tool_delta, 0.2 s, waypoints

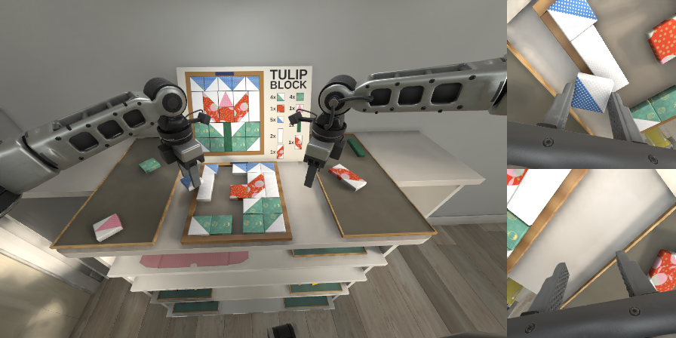R 160 338 350, 0 100 0, 53 1 85, 61. L -166 340 341, 0 100 -1, 70 -1 -71, 43. Base. Head -11 42. Camera 410, 0 67 74, 100 0 0

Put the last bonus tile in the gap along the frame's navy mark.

R462551501500500524500 L553495501501500539487 B500500500 E501500
